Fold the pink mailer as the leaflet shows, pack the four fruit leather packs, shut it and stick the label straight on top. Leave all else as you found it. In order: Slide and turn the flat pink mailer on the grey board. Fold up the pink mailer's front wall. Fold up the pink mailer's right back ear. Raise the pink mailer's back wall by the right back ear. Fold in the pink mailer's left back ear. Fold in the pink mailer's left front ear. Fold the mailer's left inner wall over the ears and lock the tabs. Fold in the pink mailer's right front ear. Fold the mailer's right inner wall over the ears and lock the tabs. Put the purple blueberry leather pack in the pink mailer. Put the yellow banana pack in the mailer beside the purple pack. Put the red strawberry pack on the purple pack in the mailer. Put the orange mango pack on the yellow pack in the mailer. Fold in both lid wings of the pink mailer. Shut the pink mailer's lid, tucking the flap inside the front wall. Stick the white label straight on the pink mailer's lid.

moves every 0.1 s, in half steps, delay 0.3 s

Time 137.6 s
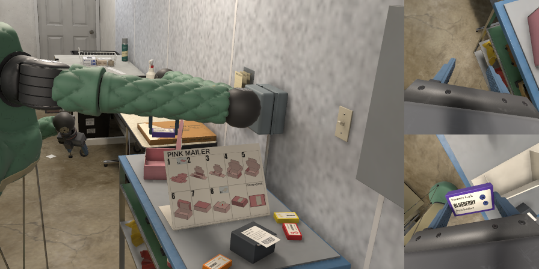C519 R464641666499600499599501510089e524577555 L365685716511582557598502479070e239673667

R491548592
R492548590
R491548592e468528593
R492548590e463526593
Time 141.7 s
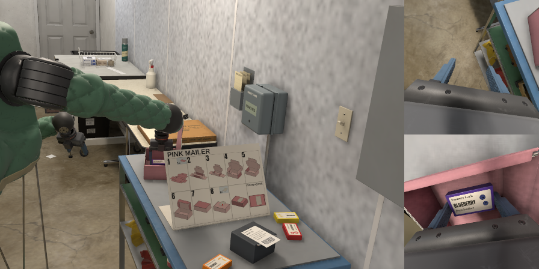C519 R456714760500600500600500507089e468615640 L365685716511582556598502479070e239673666

R499488496
R501450496
R501410496
R501392485500502500500e531452495
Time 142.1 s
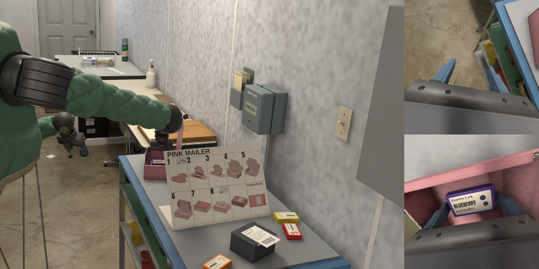C519 R456714760500600500600500507102e468615640 L365685716511582556598502479070e239673666

R503396472500506500500e538454485
R507414447499512502500e549470466
R508430423499516502500e561476448
R512438411500518500500e562480440
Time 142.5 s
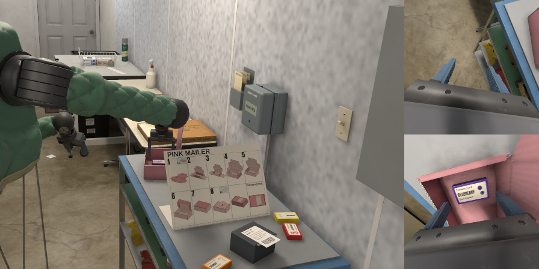C519 R457696758501600500600499506102e479604636 L365685716511582556598502479070e239673666

R511438409499518502500e558478437
R509440408497518501500
R509440408497520501500
R508438410499520502500
